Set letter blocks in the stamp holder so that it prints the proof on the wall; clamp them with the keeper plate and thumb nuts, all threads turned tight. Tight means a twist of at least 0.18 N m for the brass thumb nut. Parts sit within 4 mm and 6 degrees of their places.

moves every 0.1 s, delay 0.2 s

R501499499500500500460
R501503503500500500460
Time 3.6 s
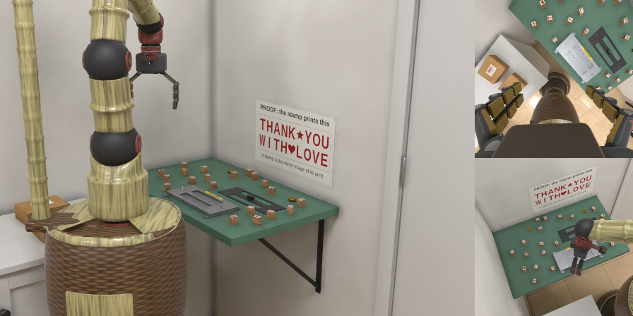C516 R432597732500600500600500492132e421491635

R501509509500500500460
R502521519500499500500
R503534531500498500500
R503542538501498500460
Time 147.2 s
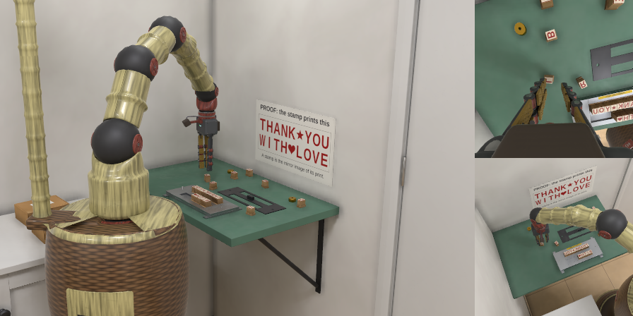C516 R474662794500600499538499408034e446536709

R499507500
R500505499
R500502499
hold
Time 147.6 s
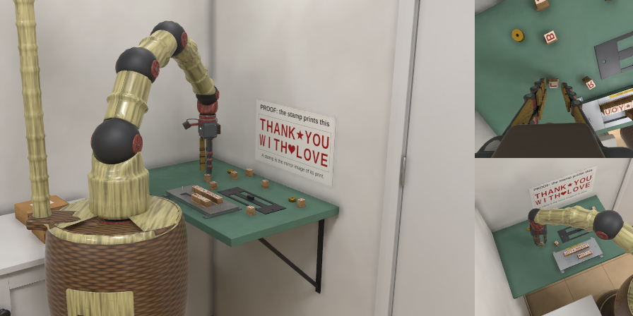C516 R474666796500600500530500405034e447539712

hold
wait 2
R499505499500501500500
R499511499500502500500
R499513499
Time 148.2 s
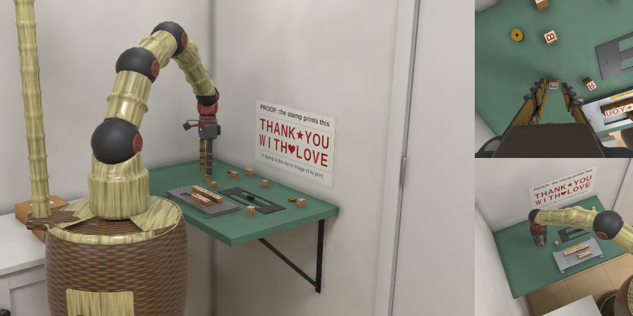C516 R474666796500600500531501405034e447540712

R500508500500501500500
R500503499
hold
hold
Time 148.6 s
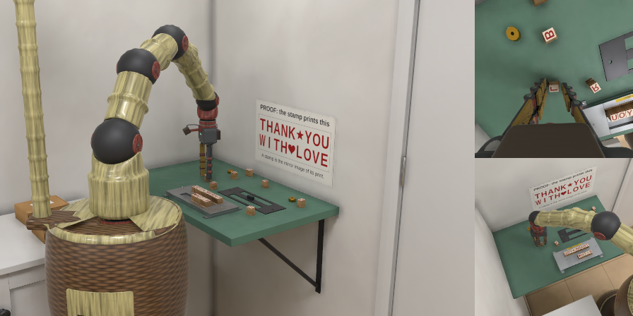C516 R474671796500600500529500404034e447543713

hold
R500499499500500500476
hold
hold
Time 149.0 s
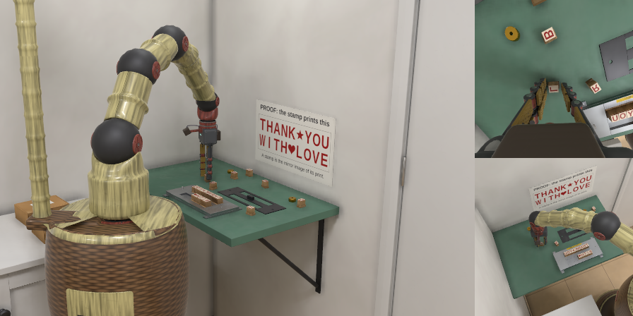C516 R474671796500600500528500404034e447543713

hold
hold
R499498499
hold
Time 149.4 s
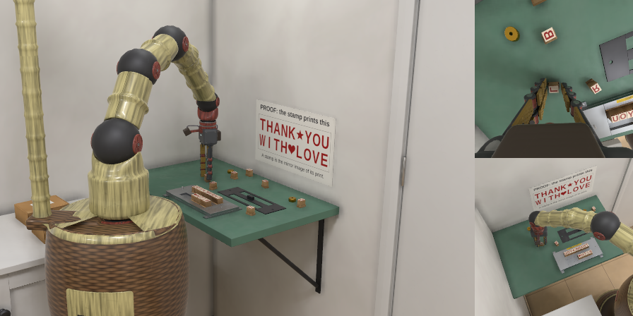C516 R474671796499600500528500404031e448543714

hold
hold
hold
hold
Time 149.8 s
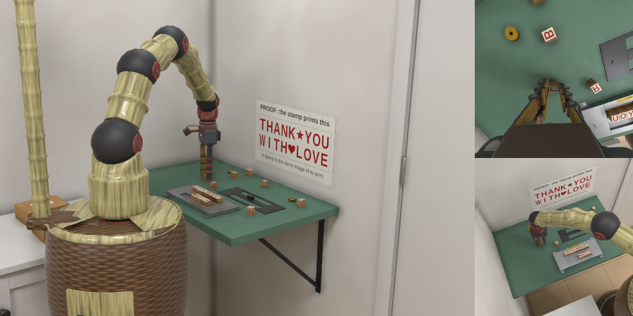C516 R474671796500600500528500404022e447543714

hold
R500485499
R499472497500499500500
R498466491500492500500
R495473479500483500500
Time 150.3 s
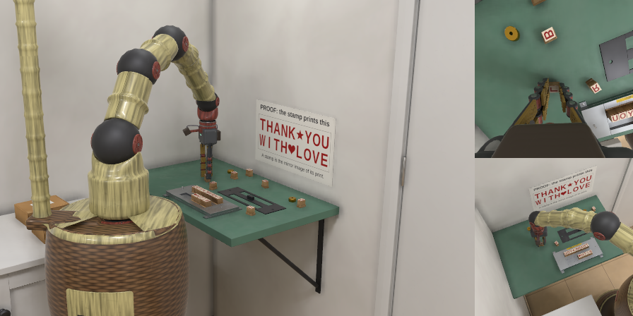C516 R474670796499600500528500404021e447542713

R493483465500468500500
R491490453500456500500
R489496445499449500500
R489496444499448500500
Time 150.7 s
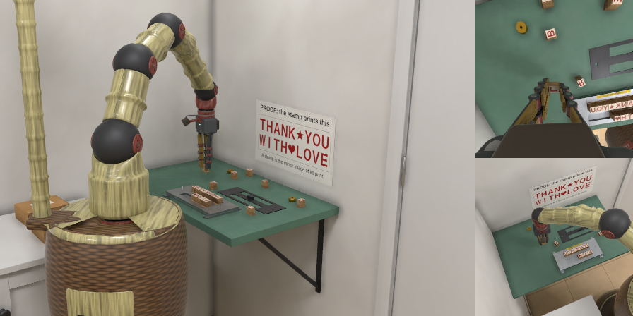C516 R472659789500600501551501414021e445531705

R489498444499448500500
R489499445499448500500
R489499445499447500500
R489498447499449500500
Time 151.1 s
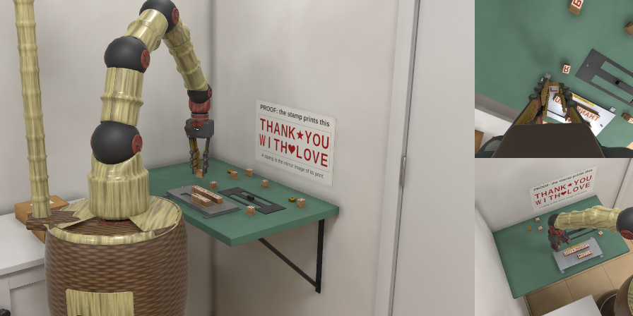C516 R467659767500600501595500470021e442520692

R491498454499456500500
R493500463499465500500
R495503476499477500500
R497505486499487500500
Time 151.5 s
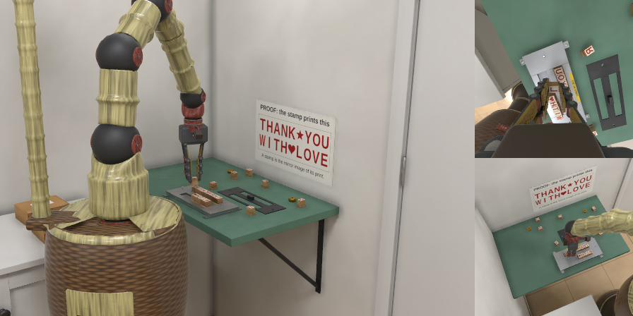C516 R463659748500600501595500532021e439512679

R499505494
R500504498500498500500
hold
R500500499
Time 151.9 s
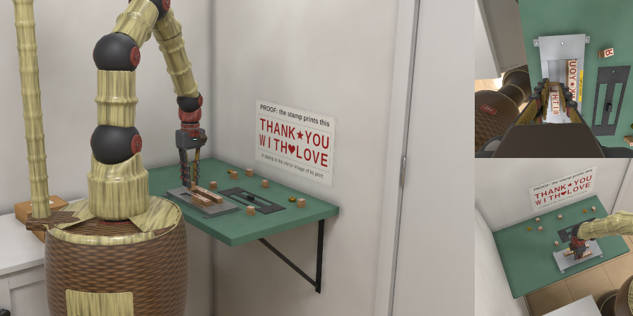C516 R461661739500600500581500559021e438512676

hold
hold
hold
R500505499
R500511498
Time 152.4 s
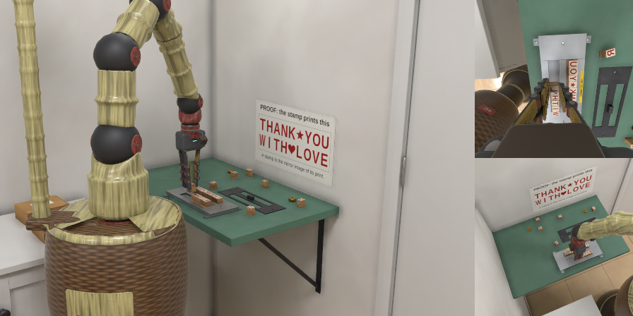C516 R462662739500600500581500559021e439512677

R501514497
R502512498
R502509498
R501506499
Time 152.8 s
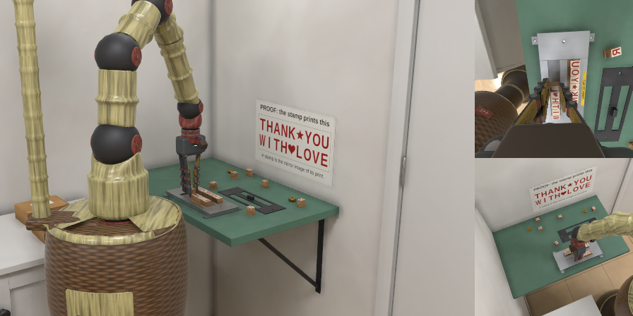C516 R462667739500600500581500559021e439514679

R500504499
R500503498
hold
hold
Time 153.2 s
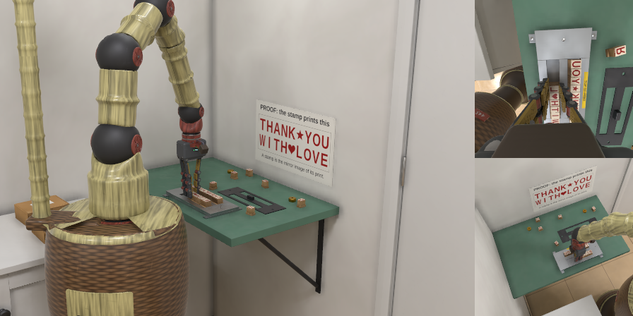C516 R462670738500600500581500559021e440516681

R500499499500500500513
hold
hold
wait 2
R500499499
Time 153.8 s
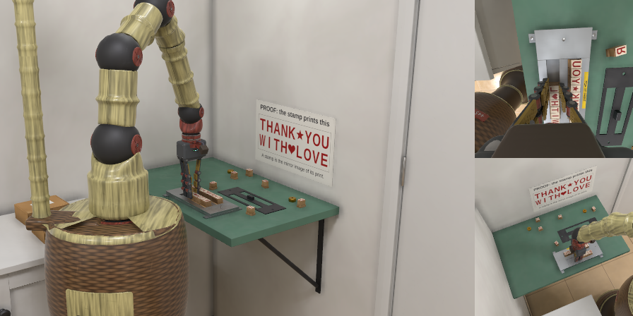C516 R462670738500600500581500559022e441516681

hold
hold
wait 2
R500489499
R501480499
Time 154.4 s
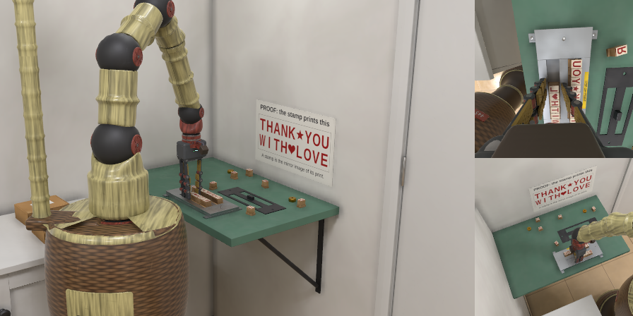C516 R462670738500600500581500559034e441516681

R509476498
R521481496
R540488495499499501500
R555495494499498501500
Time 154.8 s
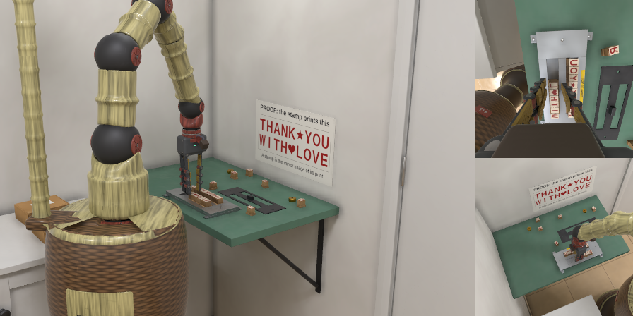C516 R464664738500600500581499559034e440513678

R564498494500498500500
R565499493500498499500
R564498491500498499500
R563498492500498499500
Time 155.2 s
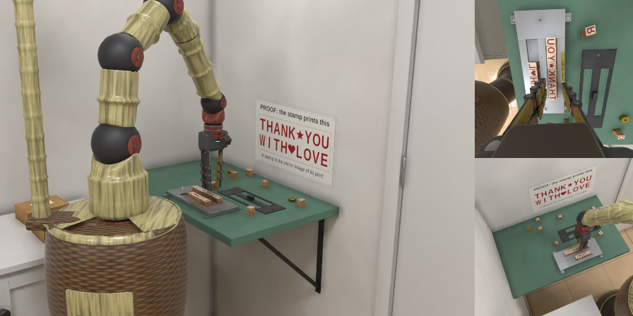C516 R484661736499600500579501561034e449514677

R563498492
R563499493500498499500
R563499493
R563499493500498498500
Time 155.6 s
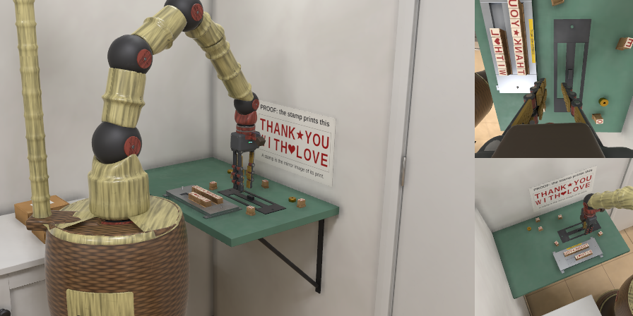C516 R510661733499600500578501563034e463518677

R563499492500498498500
R561499493500498498500
R553499494
R541501495500499499500
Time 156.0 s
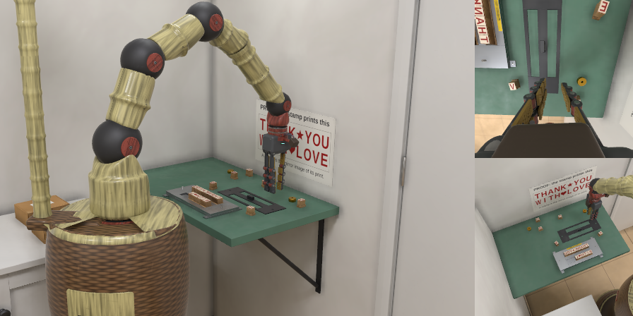C516 R533661730499600500576501564034e476525677

R526504496
R513507497500499499500
R505508499
R501507500
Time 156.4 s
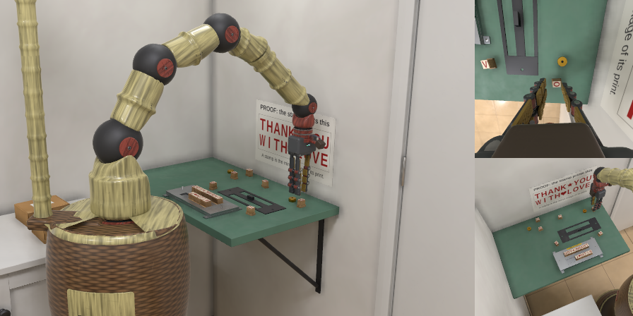C516 R554663727498600500575501566034e486533677

R499505500
hold
hold
hold
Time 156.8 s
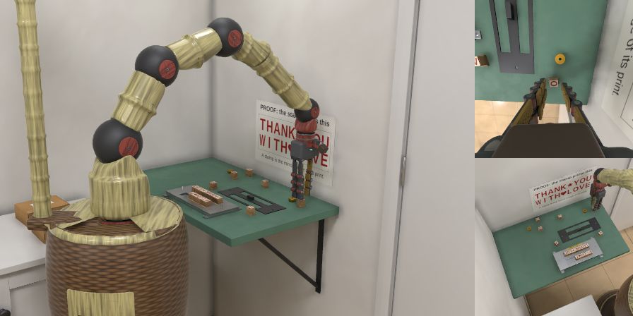C516 R556666727499600499575501566034e488535678

hold
R499499499
hold
R498499499
hold
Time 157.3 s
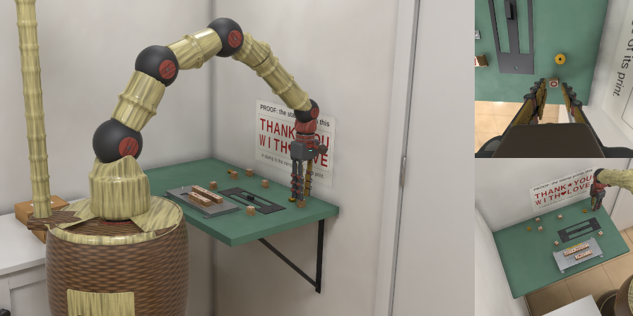C516 R556666727499600500575501566034e488535678

hold
hold
R498500500500502500500
R496503502500503500500
R496507502
